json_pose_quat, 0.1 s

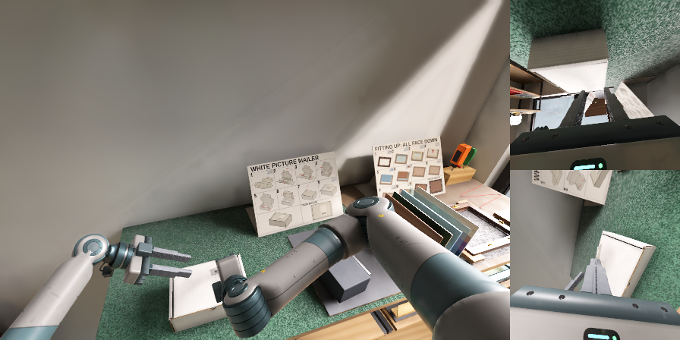R 562 -58 168, 79 7 -61, -60 -10 -79, 0. L 632 46 129, 0 -82 -57, 100 0 -1, 44. Base. Camera 142 -26 762, 81 -24 -53, -29 -96 0
{"right": {"position": [0.562, -0.058, 0.168], "rotation": [0.318, -0.676, 0.591, -0.305], "gripper": 0.000}, "left": {"position": [0.632, 0.046, 0.129], "rotation": [0.326, 0.622, 0.629, -0.332], "gripper": 0.044}, "base": [0.000, 0.000, 0.000]}

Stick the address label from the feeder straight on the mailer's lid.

{"right": {"position": [0.564, -0.027, 0.163], "rotation": [0.350, -0.613, 0.613, -0.356], "gripper": 0.003}, "left": {"rotation": [0.326, 0.627, 0.627, -0.329]}}
